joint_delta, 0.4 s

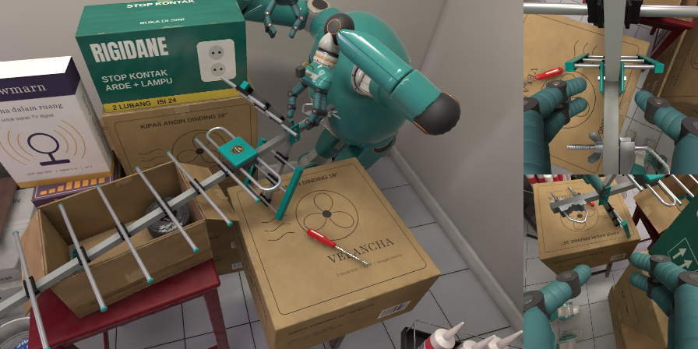R joints 116 32 -21 121 92 -98 122, 310 84 407, 21 70 -68, 98 -17 13, 39, tips 0 -29 145, 12 27 146, -12 27 147. L joints -46 106 112 135 -79 105 -16, 339 361 299, 43 25 -87, 36 -93 -8, 49, tips 0 34 145, 12 -32 147, -12 -33 147. Torso joints 416. Camera 611 1052 865, -16 -66 -73, -97 24 0

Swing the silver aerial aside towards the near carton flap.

Rt500500500i500500500m500500500 L473484439521439435514486t500493500i500507500m500507500
